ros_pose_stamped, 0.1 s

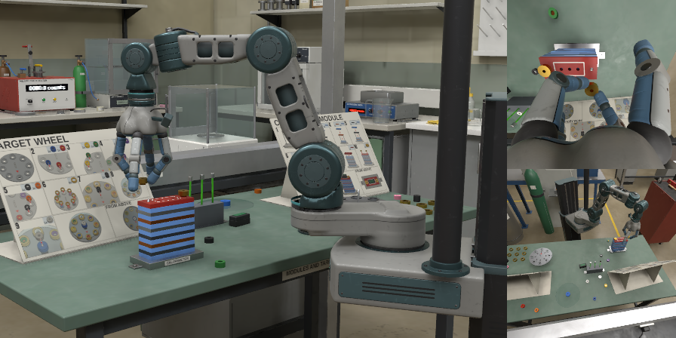R 603 98 1057, 0 0 -100, 97 25 0, 19, tips 0 -19 157, 97 0 156, 0 20 157, -97 0 156. Base. Camera -112 1550 1342, 30 -94 -16, -95 -30 1
pose: {position: {x: 0.6026, y: 0.0983, z: 1.0565}, orientation: {x: 0.613, y: 0.790, z: 0.001, w: 0.001}}
gripper: {position: 0.0195}
thumb: {thumb_x: 0.0000, thumb_y: -0.0189, thumb_z: 0.1567}
index: {index_x: 0.0975, index_y: 0.0000, index_z: 0.1559}
middle: {middle_x: 0.0000, middle_y: 0.0196, middle_z: 0.1570}
ring: {ring_x: -0.0971, ring_y: 0.0000, ring_z: 0.1562}
base: {forward: 0.0000, left: 0.0000, turn_left: 0.000}

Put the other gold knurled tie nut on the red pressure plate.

pose: {position: {x: 0.5852, y: 0.1086, z: 1.0380}, orientation: {x: 0.613, y: 0.790, z: 0.001, w: 0.001}}
gripper: {position: 0.0047}
thumb: {thumb_x: 0.0000, thumb_y: -0.0134, thumb_z: 0.1543}
index: {index_x: 0.0971, index_y: 0.0000, index_z: 0.1561}
middle: {middle_x: 0.0000, middle_y: 0.0117, middle_z: 0.1530}
ring: {ring_x: -0.0977, ring_y: 0.0000, ring_z: 0.1557}
base: {forward: 0.0002, left: 0.0000, turn_left: 0.000}
